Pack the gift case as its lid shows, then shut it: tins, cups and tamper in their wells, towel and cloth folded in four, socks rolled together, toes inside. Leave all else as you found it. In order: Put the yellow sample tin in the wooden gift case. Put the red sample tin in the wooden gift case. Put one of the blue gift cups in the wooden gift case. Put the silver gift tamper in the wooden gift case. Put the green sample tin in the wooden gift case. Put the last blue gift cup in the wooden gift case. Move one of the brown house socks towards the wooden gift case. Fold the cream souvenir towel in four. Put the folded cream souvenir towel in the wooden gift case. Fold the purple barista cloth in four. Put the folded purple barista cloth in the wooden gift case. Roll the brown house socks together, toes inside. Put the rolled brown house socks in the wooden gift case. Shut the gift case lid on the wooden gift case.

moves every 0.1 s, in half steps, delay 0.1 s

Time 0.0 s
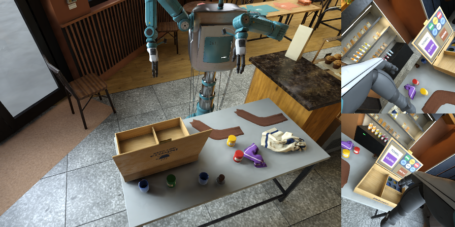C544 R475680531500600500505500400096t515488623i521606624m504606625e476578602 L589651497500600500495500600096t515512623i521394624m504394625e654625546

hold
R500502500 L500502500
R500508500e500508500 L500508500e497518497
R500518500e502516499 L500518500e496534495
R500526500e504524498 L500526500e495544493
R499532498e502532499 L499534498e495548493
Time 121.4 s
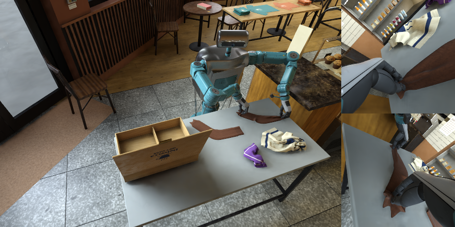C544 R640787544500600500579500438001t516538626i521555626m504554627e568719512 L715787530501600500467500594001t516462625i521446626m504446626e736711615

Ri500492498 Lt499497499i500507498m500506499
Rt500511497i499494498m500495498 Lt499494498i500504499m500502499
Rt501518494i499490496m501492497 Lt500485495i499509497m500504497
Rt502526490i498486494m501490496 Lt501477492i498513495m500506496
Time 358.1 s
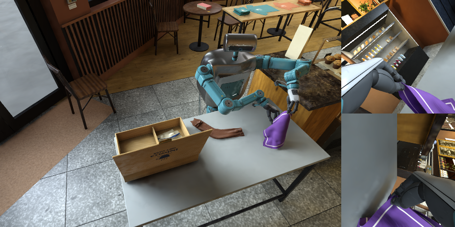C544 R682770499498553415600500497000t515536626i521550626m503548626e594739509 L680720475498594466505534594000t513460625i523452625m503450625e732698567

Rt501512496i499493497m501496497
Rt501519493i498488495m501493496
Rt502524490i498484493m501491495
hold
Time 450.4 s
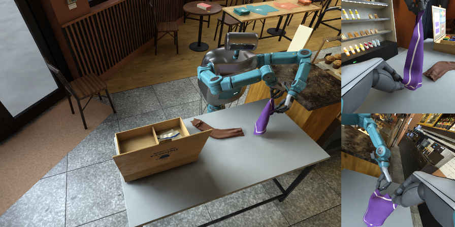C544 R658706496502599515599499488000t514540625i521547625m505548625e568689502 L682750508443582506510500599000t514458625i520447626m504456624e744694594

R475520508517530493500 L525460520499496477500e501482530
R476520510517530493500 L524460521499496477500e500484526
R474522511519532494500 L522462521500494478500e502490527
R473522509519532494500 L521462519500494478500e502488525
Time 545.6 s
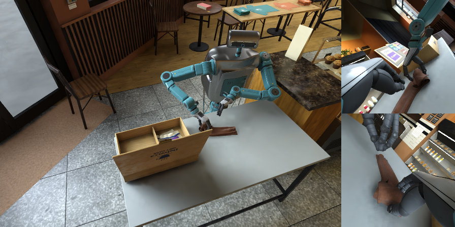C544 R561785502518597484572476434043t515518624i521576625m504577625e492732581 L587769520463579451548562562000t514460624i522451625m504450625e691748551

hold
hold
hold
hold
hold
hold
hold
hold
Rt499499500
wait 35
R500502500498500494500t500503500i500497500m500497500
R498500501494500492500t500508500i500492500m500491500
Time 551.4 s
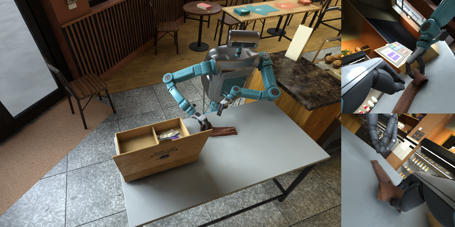C544 R561786501536587467564451441011t515534624i521560625m504561625e496744593 L587769520463579451548562562000t514460624i522451625m504450625e691748551

Rm500501500
Rt500499500
R500500500
Ri500499500 Li500498500
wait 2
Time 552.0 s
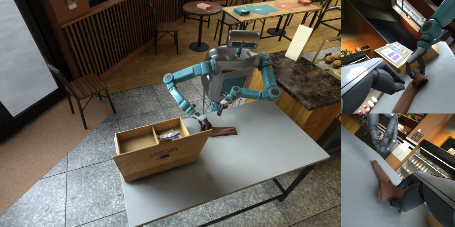C544 R561786501536587466564450442015t515532624i521562625m504562625e497745594 L587769520463579451548562562000t514460624i522451625m504450625e691748551

Li500498500
Rt499499500
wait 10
Rt500500501
hold
hold
hold
hold
Rt500500499
hold
Rt500499499
hold
hold
hold
hold
hold
Rt500500501
hold
Rt500501501
hold
hold
hold
Rt500500499
Rm500499500
hold
hold
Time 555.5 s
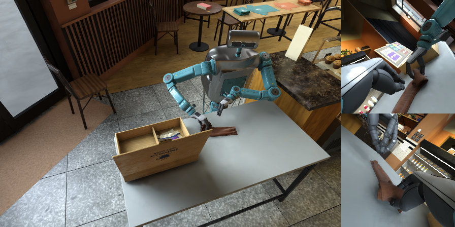C544 R561786501536587466564450442014t515532624i521562625m504562625e497745594 L587769520463579451548562562000t514460624i522451625m504450625e691748551

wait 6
Rm501499499
hold
Rt500500501 Li501498500
hold
hold
hold
Rm499500501
hold
R502500499503500503500t500500499
R503500497507500506500
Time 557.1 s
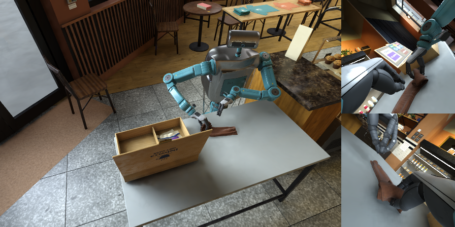C544 R561785501536587466564450442014t515533625i521562625m504562626e497745594 L587769520463579451548562562000t514460624i522451625m504450625e691748551

R505496496511498511500t500499499 Li500498500
R507494495515498515500
R508492494517498521500e481434439
R510492494519498520500t500501500e488444440 Li500498500
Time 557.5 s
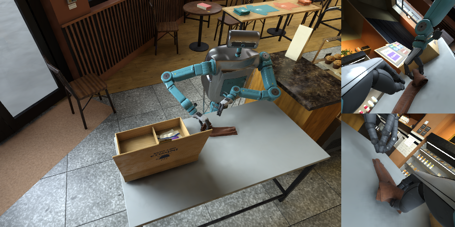C544 R562785501530592473568460439015t515531624i521561625m504562626e493735586 L587769520463579451548562562000t514460624i522451625m504450625e691748551

R508494494519498520500
R508494492519498520500
R508492492518498523500
R508492492518498523500t500501500
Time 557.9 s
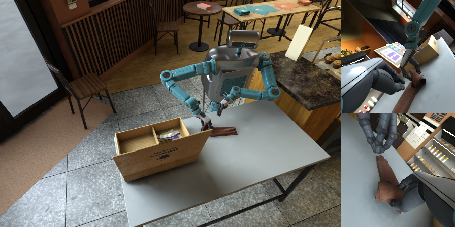C544 R563784500515598487574480436015t515531624i521561625m504561626e491725573 L587769520463579451548562562000t514460624i522451625m504450625e691748551

R508494492517498521500
R508496492517498521500t500502500
R508496492518498523500
R508496494520498522500
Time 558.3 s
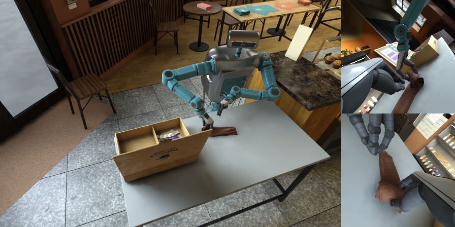C544 R564783499499600500576501436014t515532624i521561625m504561626e494714560 L587769520463579451548562562000t514460624i522451625m504450625e691748551

R508496494519498520500
R508496492517498521500
R508496492518498523500
R508498494518498523500
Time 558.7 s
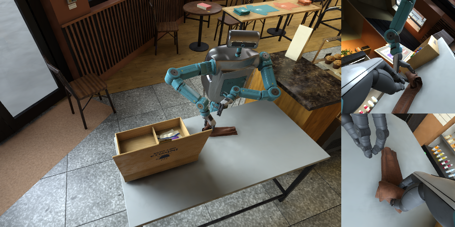C544 R565782498480597516575525439014t515533624i521561625m504561626e502703546 L587769520463579451548562562000t514460624i522451625m504450625e691748551

R508498494518498523500
R508498494517498521500
R508498492517498521500
R506500493518498523500t499500500
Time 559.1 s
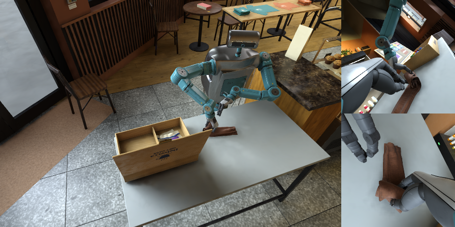C544 R566781497466590527571543444014t515533624i521561625m504561626e513694535 L587769520463579451548562562000t514460624i522451625m504450625e691748551

R508500494516498524500
R508500494515498522500
R508500494517498521500
R507500495518498523500
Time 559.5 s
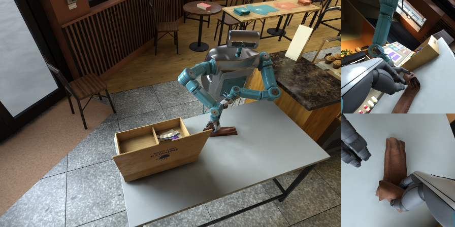C544 R567781496450578538562563453014t515532624i521561625m504561626e525691526 L587769520463579451548562562000t514460624i522451625m504450625e691748551

R507502495516498524500
R507502495516496524500
R508502492516498524500t501500500
R508502494515498522500e547526477
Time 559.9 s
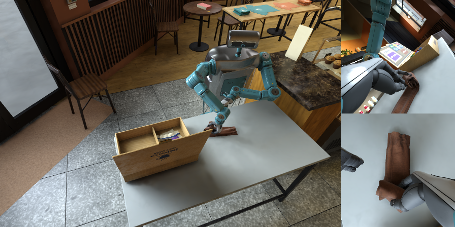C544 R568780496438564545552577462014t515532624i521561625m504561626e538691519 L587769520463579451548562562000t514460624i522451625m504450625e691748551

R507502495515498522500e535540479
R505504496515498520500e521554483
R503504497511498515500t500501500e513546488
R500502500506500508500e502530495
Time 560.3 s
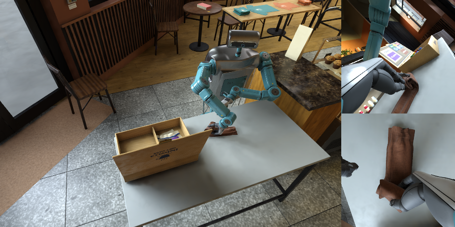C544 R569780495429548551539588472014t515532625i521561625m504561626e546699514 L587769520463579451548562562000t514460624i522451625m504450625e691748551

R500500500502500504500
hold
hold
hold
hold
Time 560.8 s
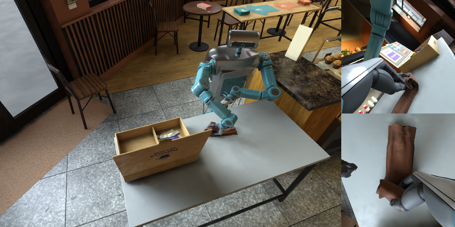C544 R569780495427544552535590474014t515533624i521561625m504561626e547703513 L587769520463579451548562562000t514460624i522451625m504450625e691748551

hold
hold
Rt499501499
hold
hold
hold
Ri499500500
hold
hold
Rt500500501i500499500
hold
hold
Ri501500500
hold
hold
hold
Rt501501499
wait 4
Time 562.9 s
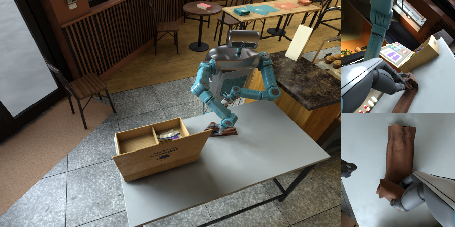C544 R569780495427544552536590474014t515533624i521562626m504561626e547703513 L587769520463579451548562562000t514460624i522451625m504450625e691748551

Ri499500500
hold
hold
Rt499500500
hold
Ri500499499
hold
Ri501500500
hold
hold
Rt501500500
Li501498500
hold
hold
hold
hold
Rt499500500
hold
Li500498500
hold
hold
Li500498500
hold
hold
hold
Rt500501500
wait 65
L491500493
L480500482500496500500e476514505
L462502466500494500500e453530513
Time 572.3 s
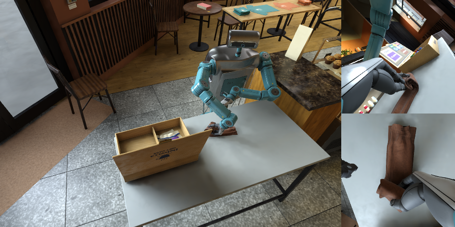C544 R569780495427544552535590474014t515532624i522562625m504561626e547703513 L587769520463579451548562562000t514460624i522451625m504450625e690748551

L449504456500492500500e438534517
L451506455500492500500e440520512
L460506460500494500500
L474508469
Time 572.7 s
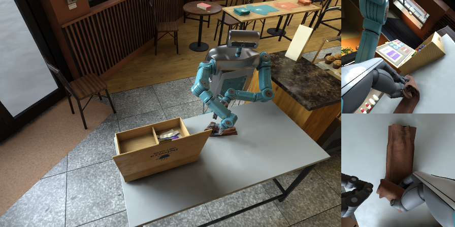C544 R569780495427544552536590474014t515532624i522562625m504561626e547703513 L577770511465579449545561565000t514460624i522451625m504450625e679754554

R502500499 L485510478
R502500499498500496500 L496514484
R504502498498500494500 L501516491
R504502498496500495500 L505518496t501488495i499505497m501505498
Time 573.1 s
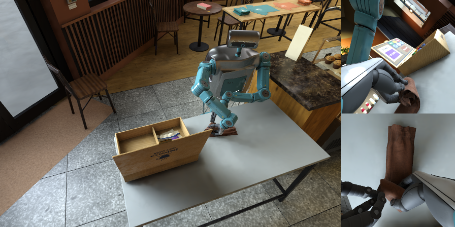C544 R570780495427545552536589474014t515532624i522562625m504561626e546703514 L574772506466579449544561566000t514460624i522451625m504450625e674754554

R503504497495500493500 L508518494t503479491i499510495m501508497
R503502497495500493500 L510518494t504476489i498513493m501508496
R506502498495500493500 L508516494t504477490i498511494
R506502498496500495500 L505512496
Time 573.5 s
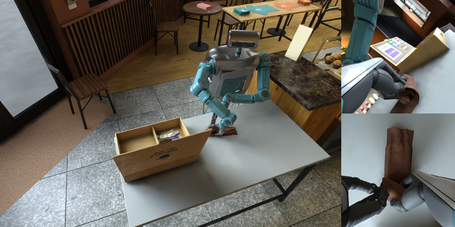C544 R570781494429550550540587471014t515532624i522562625m504561626e544703514 L575776504466579449544561566000t513458623i522454624m504452625e675755555

R501502497498500496500t501500500i499499500 L503506497i501511494
Lt507476490
R500500500499500498500 Lt507475490
L500500500
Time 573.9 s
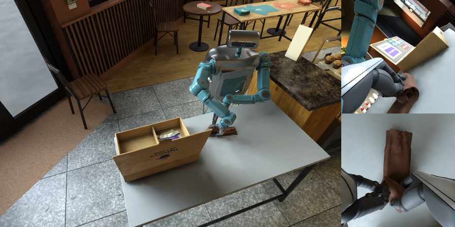C544 R571782494431552550543585470014t516532624i521562626m504561626e543702514 L576777504466579449544561566000t510459624i518455623m505451625e676756556

Rt499500500
hold
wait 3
R506498498494498492500t500496500i501503499m500504499
R508496494486498482500t500489500i501510499m500510499
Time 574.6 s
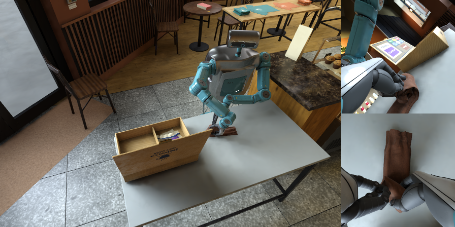C544 R571782494431553549543585469014t515532624i521562626m504561626e543702515 L576777504466579449544561566000t510459624i518455623m505451625e676756556

R508492494484500476500t500484500i501518499m500515500
R507492495484500476500t500483499i500518500m500517500
R507492495484498476500t500483500i500517501m500517500
R506490498484498476500t500483500i500516501m500517500e463486520
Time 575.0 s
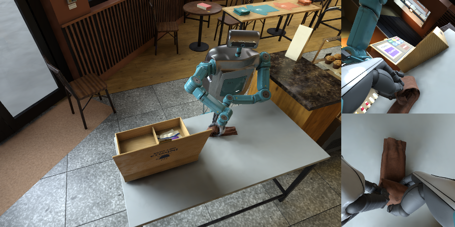C544 R573781492441570541557572460050t515515624i521580625m504579625e535700518 L576777504466579449544561566000t510459624i518455623m505451625e676756556

R505490496484500476500t500486500i500513500m500514500e463486522
R505490496484500476500i499510500e464484523
R502488499484500476500i499507499e461484527
R500486500484498476500i500502500
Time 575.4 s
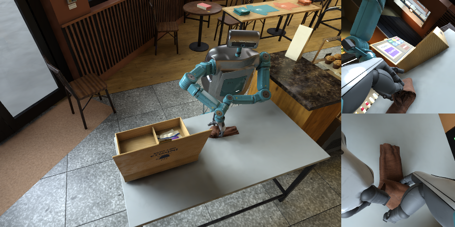C544 R575779491452582532567557453080t515500624i521595626m504594625e527697523 L576777504466579449544561566000t510459624i518455623m505451625e676756556

R500484500486498476500i500499500
R498482501486500476500i500498500
R496482502484500476500i500498500
R495484504484498476500
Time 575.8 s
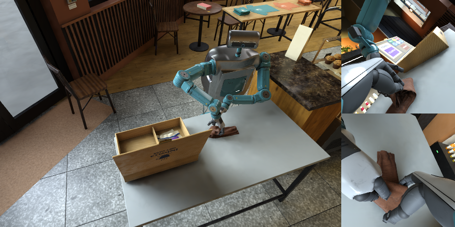C544 R576776491468592522576539448082t515498624i521596625m504595625e517697530 L576777504466579449544561566000t510459624i518455623m505451625e676756556

R493486503485498478500 Lt506487496i503502499m500502498
R493490503487498479500 Lt505491497i503499500m499500499
R492492506487498479500 Lt504496499i503497501m499499500
R490494506488500481500 Lt502499499i501499500
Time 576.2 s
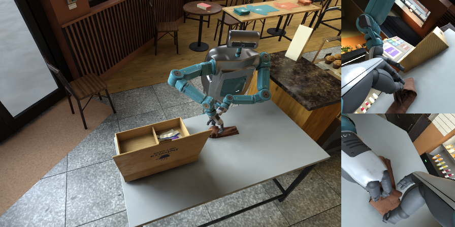C544 R575773491485599509582517446082t515498624i521595625m504595625e507701539 L576777504466579449544561566000t512457624i521451625m504449625e676756556

R485496511488500481500 Lt501499499
R483500511488498481500
R483502511489498483500
R483502511491500484500
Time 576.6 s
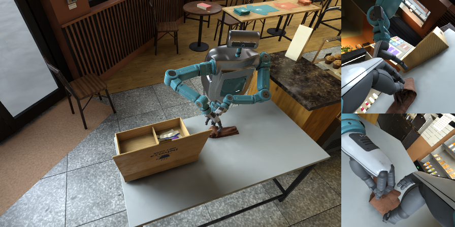C544 R572773493500600499584500446082t515498624i521595625m504595625e499707549 L576777504466579449544561566000t513457623i522450625m504449626e676756556

R486502508492500486500
R490504506492498486500
R493510505493498488500
R494514502494498490500
